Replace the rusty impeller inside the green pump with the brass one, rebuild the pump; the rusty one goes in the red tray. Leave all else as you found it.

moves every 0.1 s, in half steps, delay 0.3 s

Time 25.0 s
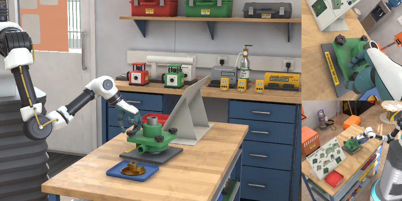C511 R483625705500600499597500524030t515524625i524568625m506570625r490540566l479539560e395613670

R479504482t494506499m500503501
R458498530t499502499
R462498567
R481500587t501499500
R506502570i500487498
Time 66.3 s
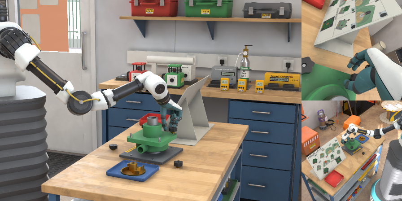C511 R525625718500600500566500575030t515524625i524568625m506570625r490540566l479539560e433592686

R489502465t494511498
R451500494t499503499
R438498532
R449500550t501499500
R484504535i500489499
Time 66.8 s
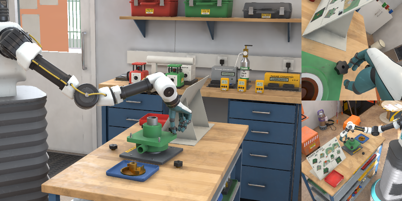C511 R532626707500600500566500575030t514525624i524570625m506570625r490540566l479539560e440584684

R519506506m500492499
R530502493i500499500m499493499
Ri500501500
Rt500503500i500499500m500498499
Rt500511498i499494499m500497499r500501498l500500498
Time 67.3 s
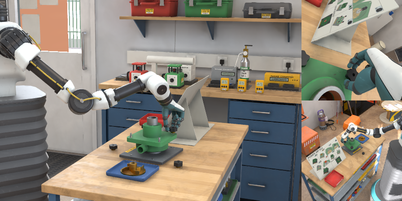C511 R527625713500600500566500575031t515524624i524568625m507572626r490540566l479539560e435590684

Rt501527492i498486496m500490496r500500497
Rt503540483i497479493m499482493r500500497l501500497
Rt504542480i497477492m499481491r500500497
R503500503500496500500t503540482m499480492r500500497l501501497
R505498504500484500500t502537484i497479493m500481493r500500497
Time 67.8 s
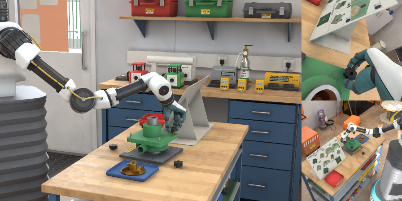C511 R528625713500600500566500575028t516526624i524568625m506570625r490540564l479539558e436589684

R505498504500470500500t501534486i497481494m500484494r500500497l500500498
R503496503500462500500t499529490i498485496m501487496r500500497l500500498
R503494503500460500500t496523493i499488497m501491497l500500498
R501492504500458500500t493518495i499490498m501494498r500501498l500501498
R500490506501462498500t491513496i499492498m501497499l500501498
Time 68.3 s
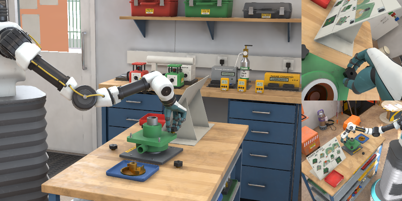C511 R528625713499600500555500584027t519526624i523568625m505568625r490540560l479540554e438586685

R498490506501474498500t489510497i500494498m501499499r500501498
Rt490509497i500493498r499501499l500501499
Rt492514496i499493498m501495498r499501499
Rt499522494i498491498m500490497r499502500
Rt502529490i498487496m499486495
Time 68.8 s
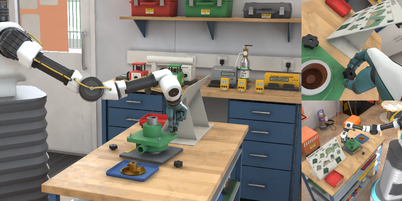C511 R528624713500600500530500595029t515525624i524567625m506570626r490541557l478541551e444578687

R503492503t503528491i498488497r500501500
R502474505t503526492
R491458514500502500500t504525492m500487496r500500499
R468452531500506500500t504524493i498489497m500488496
R442468552497508501500t504517496i499493498m500491497
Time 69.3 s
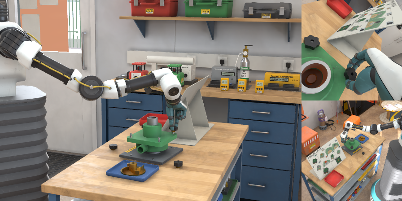C511 R528623713500600500529500596027t511526624i524566625m506570626r490543557l478542551e445577687

R426488568497512501500t504516496m500492497
R420506574499514502500m500491497
R417516575502514501500t504519495i498492498
R419520576500512500500t503521494i498491497m499490497
R422528573499512502500t503521494i498490497
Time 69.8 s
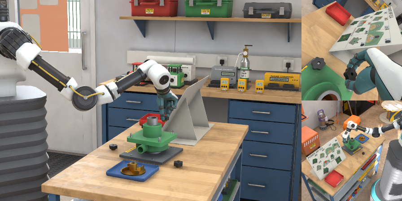C511 R516615723500600499536500593028t512525624i524567625m507570625r490543556l478542551e438587686

R431542567499512502500t503522494
R438564559499510502500t504523493i498489497m500489496
R447580552500508500500
R453588545500508500500t503516496i499492498m500492498
R462586538500506500500
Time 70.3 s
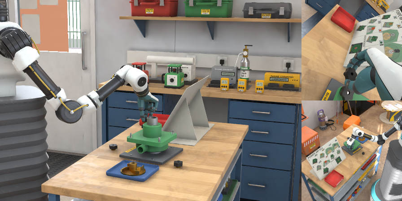C511 R496622740500600500546500589028t513526624i524567625m506570625r490543556l478542551e420602696

R473578529500504500500
R488562517
R495546509
R501528504t501508498i499496499m500496499
Rt499500500i500499500m500499500
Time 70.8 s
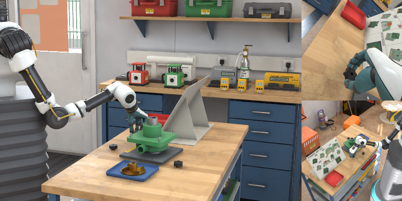C511 R486643749500600500550500586028t514525624i524567625m506570626r490543556l478542551e404610704

Rt500498500i500502500m500502500
Rt500496500i500504500m500505500
Rt501494500i500508500m500507500r500499502l500499501
R501502503t501494500r500497503l501497503
Rt501497500m500502500r500498506l501498505
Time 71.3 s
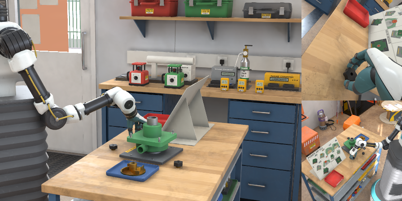C511 R486647750500600500550500586032t514523624i524569625m506571626r490543556l478542551e402610704

Rr500499504
Rm500499499l500500502
Rr500500502l500500502
Rr500500502
Rr500500502
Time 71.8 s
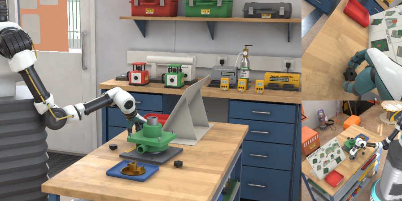C511 R486647750500600500550500586043t515518624i524576625m506576625r490540562l478539556e402610704

Rr500500502l501500502
Rr500500502
Rr500500502
Rl500500501
R502500505
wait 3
R501482503
R502460501500502500500t500505500i500495500m500496500
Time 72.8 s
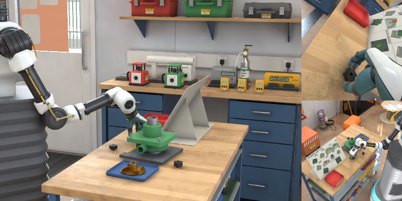C511 R486647750500600500550500586043t515518624i524576625m506576625r490540566l479539559e403610704

R510436491500504500500
R516424478500508500500t500505500i500495500m500496500
R527422463499512502500t500503500i499498500m500499500
R534426450499514502500t501516496i499492498m500493498r500500498l500501498
R540430444500516500500t500505499i499497500m500498500r500500499l501500500
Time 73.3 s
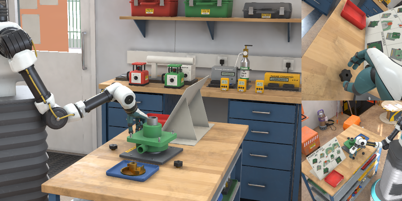C511 R487640749500600500552500586037t515521624i524572625m506573625r490540566l479539559e404610704

R541438440500518500500t501514496i499492498m500493498r500500498l500500498
R545454437498520499500t499492502i501504501m501502501r500500501l500500501
R545472435497520501500i501504501l500500501
R536486449499516502500r500500502
R526492467500512500500m500501501
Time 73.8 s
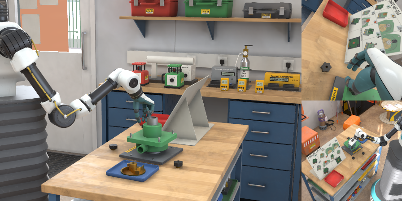C511 R495621735500600501562499578019t516532622i523565625m506568624r490540565l479539559e414606695

R513498486
hold
hold
hold
hold
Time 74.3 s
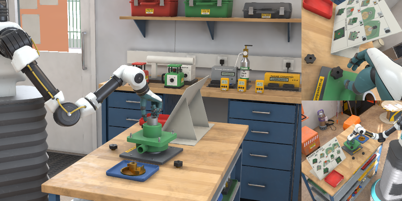C511 R503617723500600500571500570030t515524624i524569626m507570625r490540566l479539559e420603685

R502522505
R502542505
R501552504
R498542506
R478528503
R458510507
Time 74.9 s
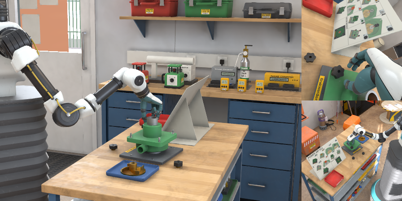C511 R503621723500600500571500570030t515524624i524569626m507570625r490540566l479539560e419604685

R447502533
R446504560i500492499
R472506564i500487498
R510504546i500495499m501491498
R551500507i500499500
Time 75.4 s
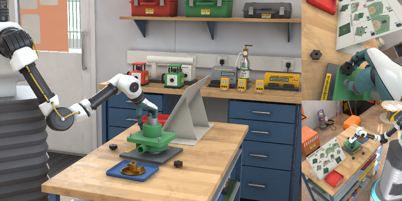C511 R498626725501600500572499569038t515524624i524580627m506574626r490540566l479539560e412608685

R567502472i500502501m500499500
R552502446i500502500m500501500
R530502436t491505499
R490502461t490511499
R453502497t496505499
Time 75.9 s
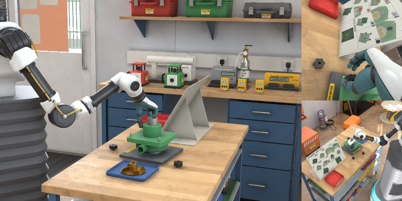C511 R500626732499600500571500570034t525519625i524569625m507569625r490540566l479539560e415606693

R438498540t498501500
R441500567t499500500
R471502566i500487499
R509504547m500491498
R551502507i500499500
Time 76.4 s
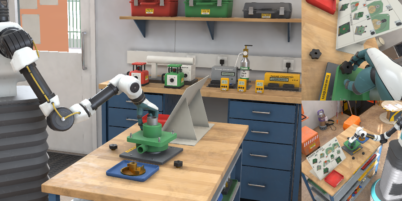C511 R498626725501600500572499569037t514525624i524580626m506573626r490540566l479539560e412608685

R567504470m500499500
R555502445i500502500
R530500436t491504500m500501501
R490502461t487512499
R452502498
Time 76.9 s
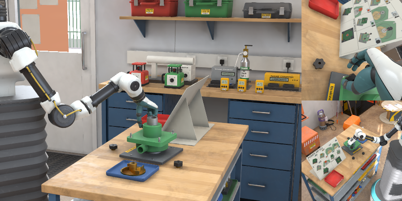C511 R500626732499600500571501570034t525520625i524569625m506569625r490540566l479539560e415606693

R438498540t499501500
R441500567
R471502566i500488499
R510504546m501492498
R551502507i500499500
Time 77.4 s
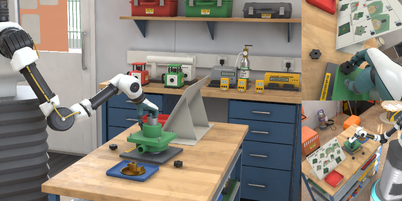C511 R498626725501600500572499570036t514525624i524580626m506573626r490540566l479539560e412608685

R567504470i500501500m500499500
R552502446
R529502438t491504499m500501500
R489502463t487512499
R452502498
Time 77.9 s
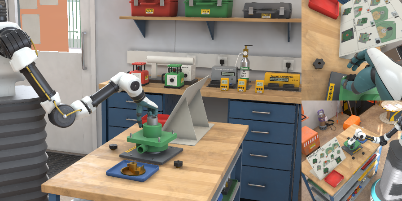C511 R500626732499600500571501570035t525519625i524569625m506569625r490540566l479539560e415606693

R436498539t499501500
R442500565
R471502566i500488499
R509502547m501491498
R551502507i500499500
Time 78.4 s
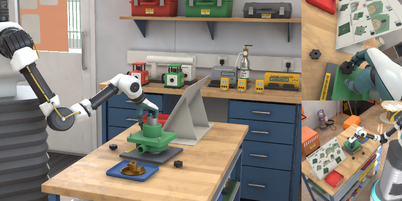C511 R498626725501600500572499570036t514525624i523580626m506573626r490540566l479539560e412608685

R567504470i500501500m500499500
R552504446
R529502438t491504499
R490502461t487512499
R454502497t495505499
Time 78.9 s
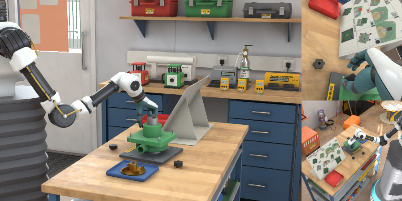C511 R500626732499600500571500570034t526520625i524569625m507569625r490540566l479539560e415606693

R436498539t498501500
R441500567t500499500
R471502566i501488498
R510504546i500496499m500492498
R551502507t501500500
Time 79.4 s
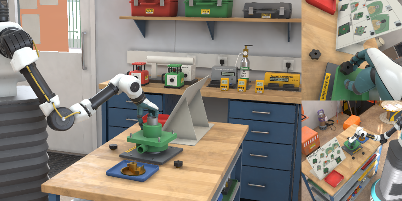C511 R498626725501600500572499570036t514525624i523579626m506573626r490540566l479539560e412608685

R567504472i500501501m500499500
R555502445m500501500
R528502438t491504500
R490502461t486512499
R452502498
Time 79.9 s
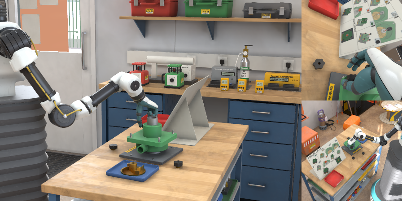C511 R500626732499600500571501570035t525519625i524569625m506569625r490540566l479539560e415606693

R438498540t498502500
R442500565
R472502564t501499500i500488498
R510502546t501499500i500496499m501491499
R550502509i500500499m500496500
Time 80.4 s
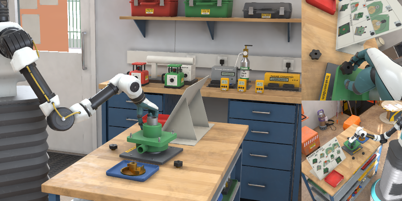C511 R498626725501600500572499570036t514525624i524579627m506573626r490540566l479539560e412608685

R568504473i500501500m500499500
R552504446m500501500
R528502436t491504500
R491502459t486512499
R454502497t495506499
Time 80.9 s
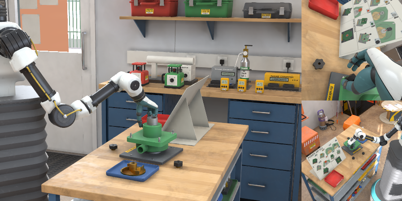C511 R500625732499600500571500570034t525520625i524569625m506569625r490540566l479539560e415606693

R438498540t498502499
R441500567t500499500
R471502566t501499500i500488499
R509504547i500496499m501492498
R551502507i500499500
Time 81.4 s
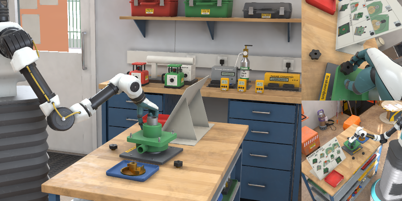C511 R498625725501600500572499570036t514525624i524579626m506573626r490540566l479539560e412608685

R567504472i500501500m500499500
R549502449
R526502443t491504500
R510502463t486511499
R501502490t494506499
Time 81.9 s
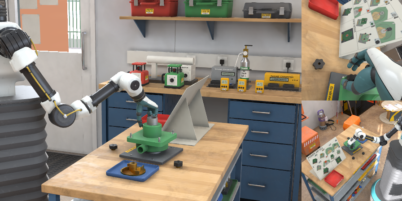C511 R500625732499600500571500570034t525520624i524569625m506569625r490540566l479539560e415606693

R498498506t498502500m500501500
Rt501500500
hold
Rt501499500
R499502504
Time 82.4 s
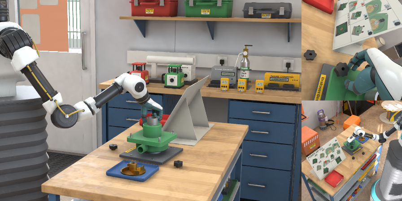C511 R504626724500600500571500570029t514525624i524569625m506569625r490540566l479539560e417605685

R478502503
R455502508
R445502532
R447504556
R475506561i499489499m501493499
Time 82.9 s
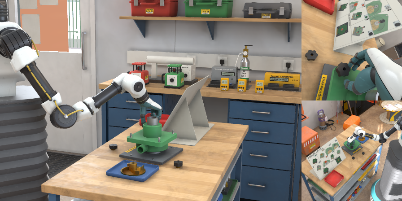C511 R502625724500600500571500570031t515524624i524570625m506570625r490540566l479539560e416606684

R514504545i500497500m500491498
R552500507i500500501m500497499
R567502472i500502500m500499500
R550502445m500501501
R527500439t492507500
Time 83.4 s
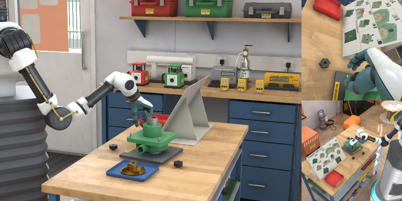C511 R494625734500600500571500570030t515524624i524568625m506570625r490540566l479539560e410608695

R487502464t493513499
R454500497t498504499
R461500529t500501500
R483502543t501499500i500493499
R500504532t502504499i499496499m500495498
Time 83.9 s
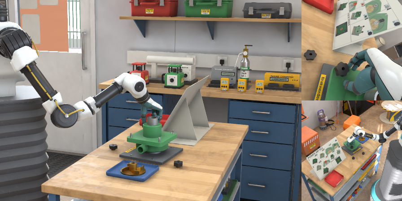C511 R503625723500600500571500570031t514524625i524570625m506570626r490540566l479539560e417605684

Rt503519495i499494499m500487496r500500498l500500498
Rt505534487i499489497m499482493r500500497l501500497
Rt506545478i498481494m499476490
R502500507500492500500m499476489r500500497l501501497
R501498509500476500500t504542479i498482494m500475489r500500497
